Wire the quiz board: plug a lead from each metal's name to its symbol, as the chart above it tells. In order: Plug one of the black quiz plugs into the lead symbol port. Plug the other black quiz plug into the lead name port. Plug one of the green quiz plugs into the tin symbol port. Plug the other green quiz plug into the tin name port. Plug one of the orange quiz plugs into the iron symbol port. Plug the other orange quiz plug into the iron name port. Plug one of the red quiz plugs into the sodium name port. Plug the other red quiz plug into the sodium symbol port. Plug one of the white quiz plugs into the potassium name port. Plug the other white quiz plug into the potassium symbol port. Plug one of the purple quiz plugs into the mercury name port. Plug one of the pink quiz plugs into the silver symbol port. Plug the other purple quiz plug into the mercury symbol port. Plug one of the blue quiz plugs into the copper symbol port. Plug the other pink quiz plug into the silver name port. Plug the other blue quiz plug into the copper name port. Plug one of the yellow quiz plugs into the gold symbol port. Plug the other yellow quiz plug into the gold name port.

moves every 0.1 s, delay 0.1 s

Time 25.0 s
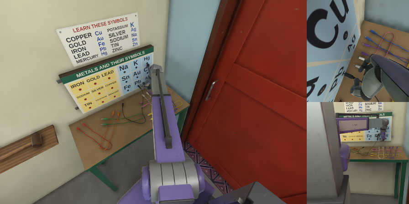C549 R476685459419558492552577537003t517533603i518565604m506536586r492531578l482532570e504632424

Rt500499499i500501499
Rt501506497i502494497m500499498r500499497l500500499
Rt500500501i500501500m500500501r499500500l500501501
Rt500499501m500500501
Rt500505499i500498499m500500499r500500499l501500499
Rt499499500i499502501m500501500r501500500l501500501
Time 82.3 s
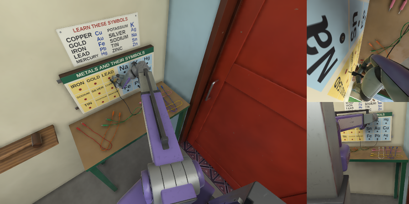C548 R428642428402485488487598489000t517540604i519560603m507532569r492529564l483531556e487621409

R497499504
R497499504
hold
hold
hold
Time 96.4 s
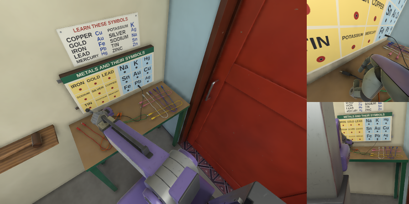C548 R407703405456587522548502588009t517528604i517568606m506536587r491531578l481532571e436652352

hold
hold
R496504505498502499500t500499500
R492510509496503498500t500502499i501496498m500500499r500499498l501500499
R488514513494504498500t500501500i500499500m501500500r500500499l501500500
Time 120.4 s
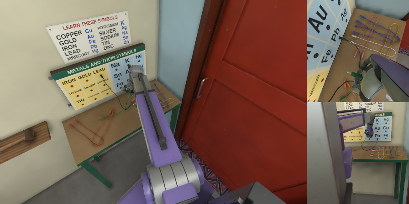C548 R444670429420560494555577532000t518536605i519558604m507532571r492529565l483531558e475620397

R485496532t500505497i501494497
R485498528t500506496i501493496
R486498523t500507496i501492496r500500498
R489499517t501508495i502491495m500500499
R491499512t500505497i501494497
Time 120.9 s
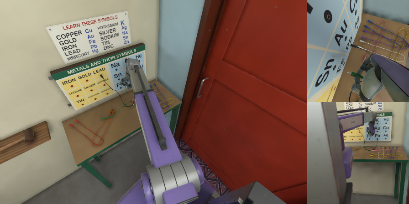C548 R437669443421560494556577532000t518536604i519557604m507532571r492529565l483531557e469619410

R496499506t500504497i501495497m499500500l500500501
Rm500500501
Rm500500502r499501499
Rl501500502
hold
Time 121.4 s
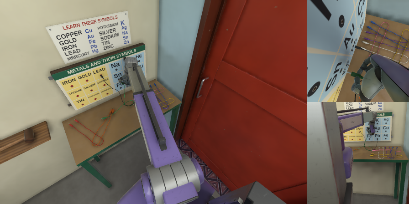C548 R436669445420560494556577532000t518536604i519557604m507532571r492529564l482531557e468619411

hold
R498499502
R496498504t500506496i501493496
R494498505499501500500m500500499r500500498l501500500
R495498505i502492495
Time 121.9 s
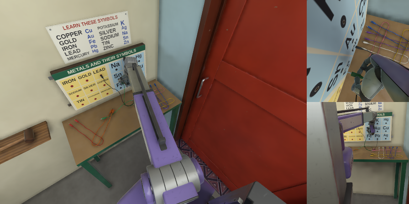C548 R435669446420560494556577532000t518536604i519557604m507532572r492530565l483530558e467619413

R496498505
R497498505m500500499l501501500
R497499504i501493496
R498499503
hold
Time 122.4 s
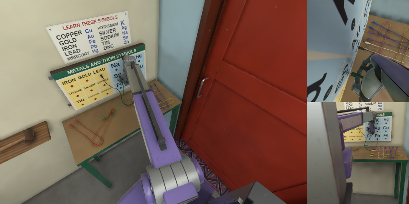C548 R433669449420560494556577531000t518536604i520557604m507532570r492529564l483531557e465618415

hold
R500499500
hold
hold
Rt501507496i501492496l501500500
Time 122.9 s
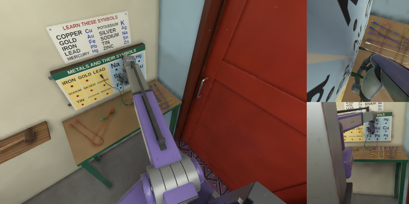C548 R432669449420560494556577531000t518536604i520557604m507532570r492530564l483531557e465618416

R500499500501501500500t502511493i502488493l501500501
R499499500503504501500t503516489i503485489
R499499500503505502500t503518487i504483487
Rt502516489i503486490l501500500
R500499501i503487491m500500499r500499498
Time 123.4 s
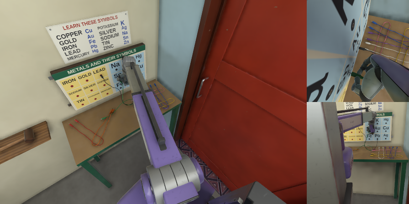C548 R432669449419559499556577531000t518536604i519556603m507532570r492530564l483531557e465619413

R499499503t503517489
R497499504t503518487i503485489
R496499505t504520485i504483488
R496500505t504521484i504483487
R496499505
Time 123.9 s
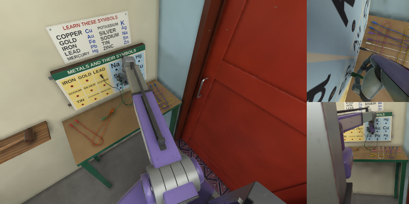C548 R431669451419559500556577531000t517537605i519556603m507532569r492529563l483531556e464619415

R496500505
R495500506
R494500507
R493500508
hold
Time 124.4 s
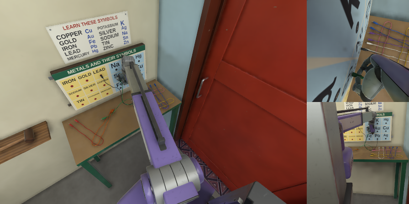C548 R433671456419559500556577531000t516537604i519556603m507532569r492529563l483531556e466621421

R495500505t505520485i504482486
hold
hold
R495500504500500499500
hold
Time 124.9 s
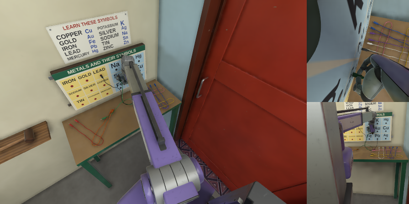C548 R433671457419559500556577531000t514538604i519556603m507532569r492529563l483531556e465621421

R495500504500500500500
R496500504
R498500501
R501499498t505515490i503485489
R501499498t502506497i501495497r500500499l500500501
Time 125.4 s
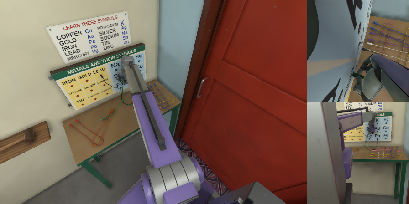C548 R433671456419559501556577530000t515538604i520556603m507532569r492529563l483531556e466621420

Rt499500500i500501500r500501500l500501500
Rt499499499r499500500l501500500
Rt499499499i499501500r500499500l501500500
Rt500498500i500501500r500499500
Rt500497500i500503501
Rt500493500i499507502m500500504r500500503l500500502
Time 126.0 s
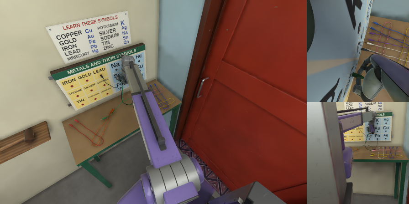C548 R430669452419559500556577530000t514535605i519559603m507532569r493528564l483531556e463619416

Rt502494500i498508502m499501510r499501506l500500508
Rt503497500i499505501m499503513l500500507
R502498499m499503512r499502509l500501510
R507494501t502498500i500501500m500501506l500501505
R512491500m500501504r500502506l500501505
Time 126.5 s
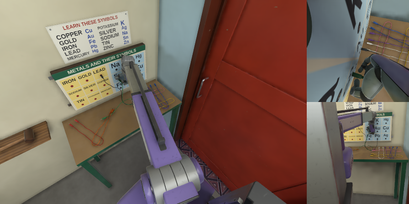C548 R431668452419559500556577530006t517530604i518567605m506535584r492530574l482531566e464618416

R516492493i499501500m500501503r500501503
R517497481l500501502
R519504466501497498500m500501502l500501503
R520508455502493496500m500501501
R515512455504489494500
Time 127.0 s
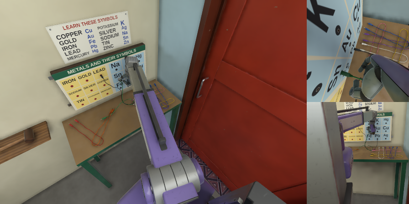C549 R439668441421561498557575534009t518528604i517568605m506536587r492531578l482532570e471618405

R508514461506485492500
R499515468507483492500
R495516471508482492500
R491517474508482492500
R488518474509482492500
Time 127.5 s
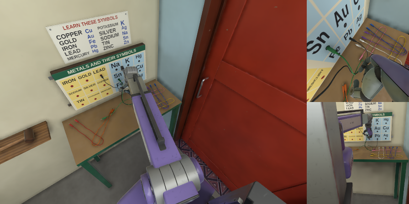C548 R439676425432571486554562557009t518528604i517568605m506536587r492531578l482532570e469623389

R486517476509483493500
R484518475510483494500
R483518476510483495500
R482518475510482496500
R482517476511482496500
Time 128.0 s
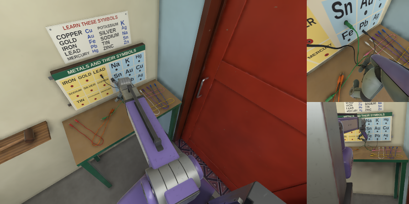C548 R432685413444581480539546579009t518528604i517568605m506536587r492531578l482532570e462631376

R482516476511482497500
R481515476511483497500
R482515477511483498500
R483514478511483499500
R483514478511482500500
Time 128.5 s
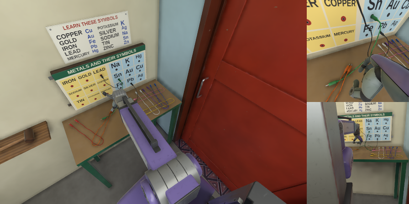C548 R423693402455587481515529595009t518528604i517568605m506536587r492531578l482532570e457639363

R484512480512482501500
R485512481512482501500
R486510485511483502500
R486511487510483503500
R486511492509485503500
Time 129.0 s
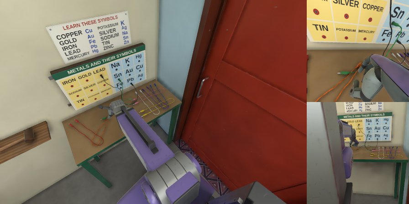C548 R415699394458590485486510598009t518528604i517568605m506536587r492531578l482532570e457647354

R485512496508487503500
R485511503505492502500
R487509507
R492505507
hold
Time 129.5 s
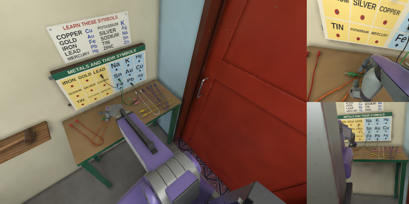C548 R409704395458590487474502596009t518528604i517568605m506536587r492531578l482532570e454653356

hold
hold
R495506504499502500500
R489512508498504499500
R485517511497506499500
R486516510497506499500
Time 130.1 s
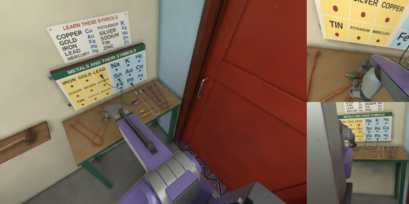C548 R406708397458590486477504597009t518528604i517568605m506536587r492531578l482532570e449656359

R492515507498504500500
R497514503
R500515500
R501514499
R501511500
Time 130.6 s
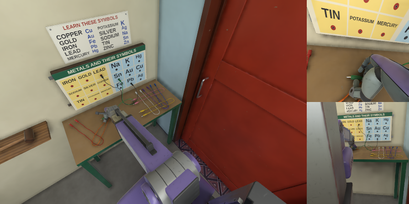C548 R403715400458590486481506598009t518528604i517568605m506536587r492531578l482532570e446662361

R501509500
R501508499t500504499i500498501
Rt500505500i500498502
hold
Rt499504500i500498502
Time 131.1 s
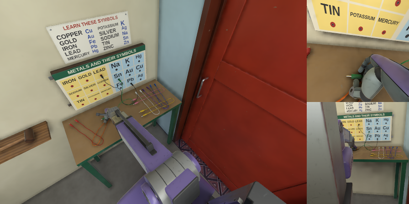C548 R408714400458590486479505598006t519529604i519564603m506536587r492531578l482532570e452660362

Rt499504500i500497502
hold
Rt499504500i500497501
Rt499504500i500497501
Rt498505500i500497501
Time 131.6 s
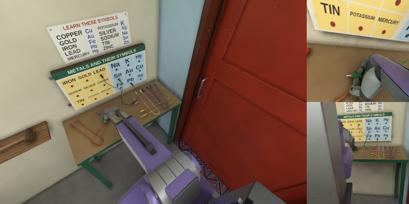C548 R406719404458590487481506598001t519531604i519559603m506536587r491531578l482532570e449665365

Rt498502500i499500501
Rt498505498i500497499m500499498r500499498l501500499
Rt499509496i501493497m500498496r500499496l501499496
Rt499510495i501492496m500498496l502499496
Rt499509496m500498496r500499496l502499496
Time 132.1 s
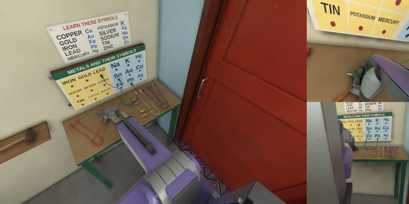C548 R406719404458590486481506598000t519535603i519557602m506535584r491531576l482532568e449665365

Rt499509496m500498496r500499496l502500496
Rm500498496r500499496l501499496
Ri502492496m500499496r500499496l501499496
Rm500499496r500499496l500499496
Rm500499496r500499496
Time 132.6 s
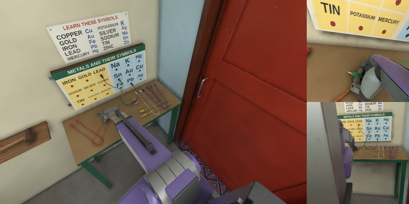C548 R406719404458590486481506598000t520536603i520557602m507533579r492529572l484530561e449665365

Rm500499496r500499496l500500498
R499503500m500499496r500499496l500501498
R499500500
R499497500m500500497r500500496l500501499
R500493500
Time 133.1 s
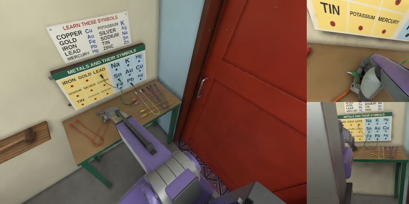C548 R406719403458590486481506598000t519536604i521558603m507531573r492528567l483531557e449664365

R500489500t499508495m500501498r500500497
R501486500t499505497i499494497m500501498r500500497
R503487497t499503498i499495498r500501498
R507489492m500501500l501500502
R510488485498502501500m500500502
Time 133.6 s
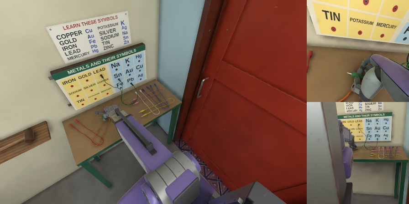C548 R404712399458590486481506598000t518536605i519558604m507532570r492529565l483531556e448658359

R512484479496504502500
R510484479494506503500
R507486483492508504500
R504490488490510504500t500504497
R502491491489510504500l500500502
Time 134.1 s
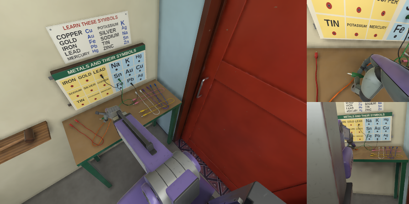C548 R407705390452586483490514598000t518536605i519558604m507532572r492529565l483531557e452652352

R500492492489510504500r500500499
R499492492490510504500
R498493493490511504500
R497493494490511503500
R496493495490511503500
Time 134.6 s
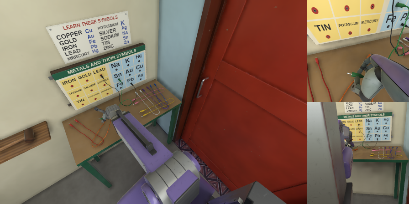C548 R407701386443579478506531595000t518536604i519558604m507532572r492529565l483531558e451648351

R495493495490510503500
R494494496490510503500
R493494497490511502500
R492494498490511502500
R492494498491511502500
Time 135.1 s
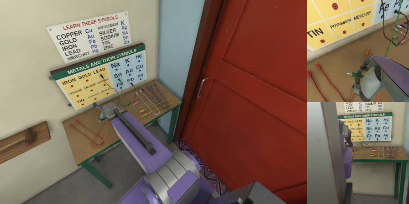C548 R403698384436573476521546586000t518536604i519558604m507532572r492529565l483531558e447644352

R492495499491511502500
R491495499491511501500
R490495500490511501500
R490495500491512501500
R490495501491512501500
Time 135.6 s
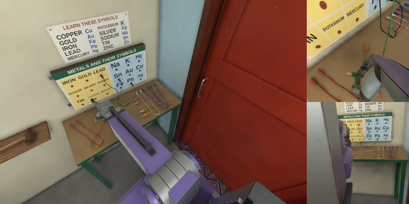C548 R398696384429567478534560573000t518536604i519558604m507532572r492529565l483531558e442642354

R489496502491512501500
R488496503491512500500
R488496503492512500500
R488496503492512500500
R488496504492512500500
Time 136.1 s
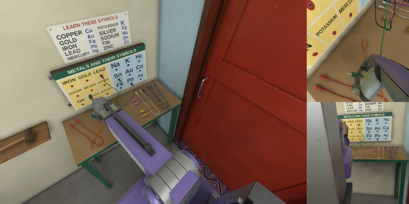C548 R392694385425564484547569555000t518536604i519558604m507532572r492529565l483531558e435639357

R488496505492512499500
R488496505492512499500
R486497507492512499500
R484496509492513499500
R480496514494510499500
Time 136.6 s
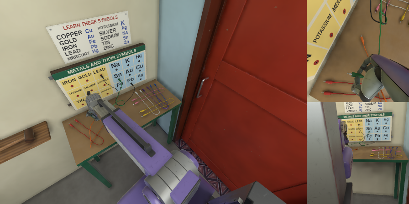C548 R386693388423563491557574534000t518536604i519558604m507532572r492529565l483531558e425637363

R476496519497506499500
R477497521499503500500
R480497521
R486498517
R490498513501500501500
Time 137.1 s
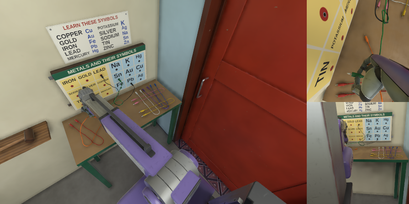C548 R383690397423564493560575527000t518536604i519558604m507532572r492529565l483531558e422635373

R495499508
hold
R500499501
hold
hold
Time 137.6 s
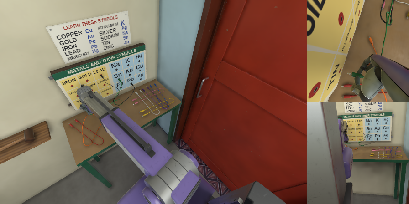C548 R380690400423563493560575528000t518536604i519558604m507532572r492529565l483531558e421635374

R499499502499503499500t500505497i501494497
R496499505499506498500t500506496i501492496l501500500
R494499507499508498500m500500499r499500498
R494499507499508498500m500500498
R495499506t500507496l501500500
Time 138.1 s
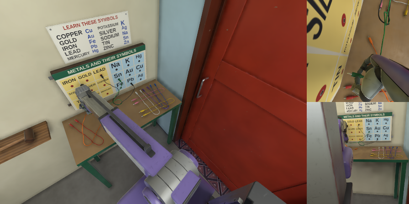C548 R379690402424565499563574522000t518536604i519558604m507532572r492529565l483531558e417634376

R496499505499502499500r500500498
R497499504
R498499504
hold
hold
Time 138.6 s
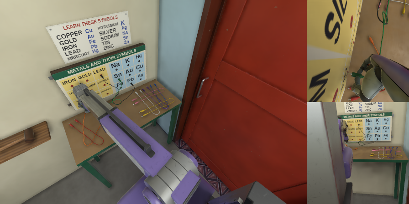C548 R377690405425566500565574519000t517536604i519558604m507532570r492529565l483531557e415634378

hold
hold
R501499501503502501500
R501498502506503501500
R501498502505502501500
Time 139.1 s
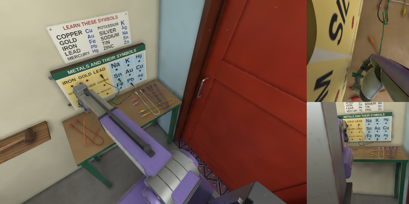C548 R377690405424565503565574520000t517536604i519558604m507532570r492529565l483531557e415635377

hold
Ri502491495
Rt502509495i502490494
Rt502511494i502489493
Rt503516490i504484489l500500501
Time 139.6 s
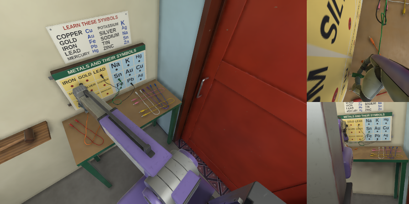C548 R377690406424565505564573522000t517536604i519558604m507532570r492529565l483531557e415635376

Rt503520486i504481485
Rt504522485i502481485
Rt504520486i504483487l501500500
R501499501t504516490i503487491m500500499r500500498l501500499
R499499502t503511493i502491495r500500497l501500498
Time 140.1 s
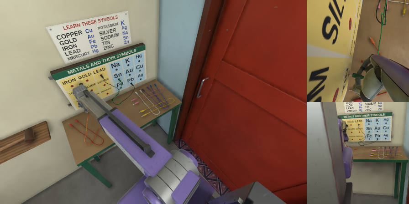C548 R377690406424565505564573522000t516536605i519556603m507532570r492529564l483531557e415635376

R498499503t503512492i502490494r500500498l501500499
R497499504t504514491i503488492l501500501
R497499505t504516489i504485490
R497499505t504518487i504484488
R497499505t504520486i504482487
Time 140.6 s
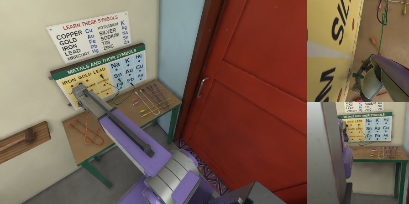C548 R376690407424565506565573522000t515537605i519556603m507532569r493529563l483531556e414635377

Rt505522484i505481485
hold
Rm500500501
hold
hold
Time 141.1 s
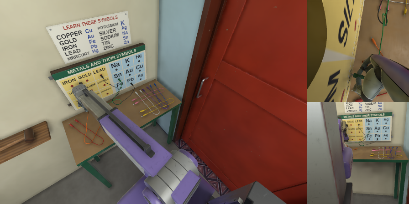C548 R371693412424565507565573521000t514537604i519556602m507532569r493529563l483531556e409638381

R500499500
R502499498t506521485r499500500l500500501
R502499498t506516490i503487491m500500503r499500503l500501504
Rt504505496i500498499m500502511r499501510l500500505
Rt503496499i499506502m500502510r500501508l500500511
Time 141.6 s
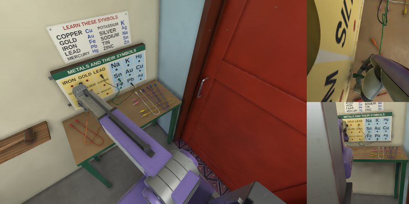C548 R376690407424565506564573522000t514537605i519556602m507532571r492528565l483531558e414635377

Rt503495499i499508502m500504513r500501506l500501511
Rt503495500i499507502r500502506l500500506
Rt501497500m499502506l500500504
Rt500499500i499501500r499502505l500501502
R502499499t500501500i500499500r499502505l500501502
